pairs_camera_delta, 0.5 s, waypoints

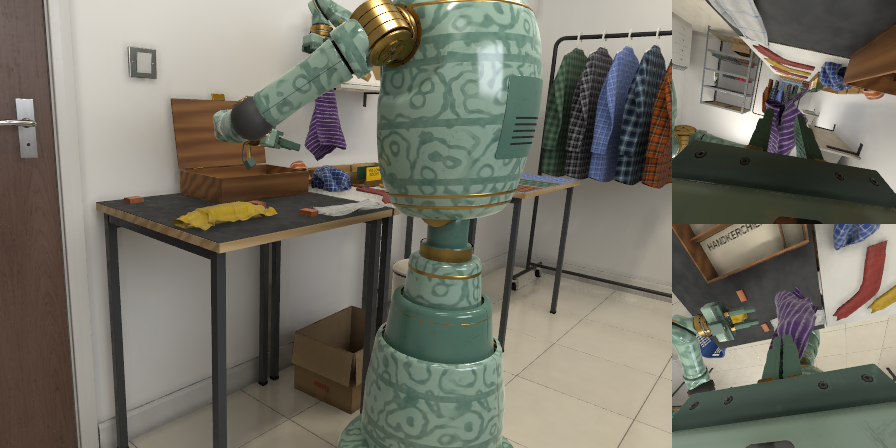R -49 -436 1572, -4 100 2, 71 1 70, 2. L -127 -224 1511, 74 16 65, -63 -19 76, 29. Base. Camera 1094, 4 -97 -22

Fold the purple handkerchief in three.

R: grip=+1 | L: position x=+24 y=-23 z=+20 rotation rx=+1.2 ry=+5.5 rz=-0.5 grip=-8 | base forward=+0 left=+0 turn_left=+0.0
